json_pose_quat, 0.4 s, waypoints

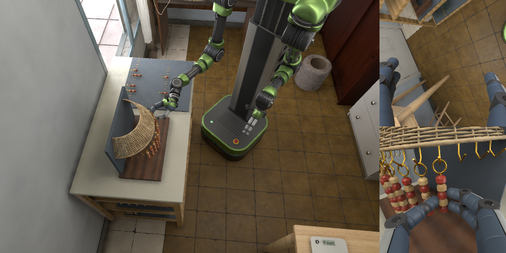R 680 -161 127, 99 -8 -10, -8 -100 0, 11, tips 0 -14 145, 12 14 147, -12 14 147. L 300 252 22, 52 7 -85, -84 -11 -53, 126, tips 0 75 145, 12 -74 147, -12 -74 146. Base. Camera 1095 526 1340, -36 -35 -86, -70 71 0
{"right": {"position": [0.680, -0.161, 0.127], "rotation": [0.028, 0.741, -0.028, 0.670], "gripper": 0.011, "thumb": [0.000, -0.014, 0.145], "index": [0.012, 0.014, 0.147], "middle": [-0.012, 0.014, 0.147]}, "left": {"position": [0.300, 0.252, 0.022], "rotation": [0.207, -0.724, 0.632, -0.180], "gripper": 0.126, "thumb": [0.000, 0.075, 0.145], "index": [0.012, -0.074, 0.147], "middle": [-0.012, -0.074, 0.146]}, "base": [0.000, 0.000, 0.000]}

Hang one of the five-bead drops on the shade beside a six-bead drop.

{"right": {"position": [0.665, -0.160, 0.128], "gripper": 0.016, "thumb": [0.000, -0.016, 0.145], "index": [0.012, 0.017, 0.147], "middle": [-0.012, 0.017, 0.147]}}
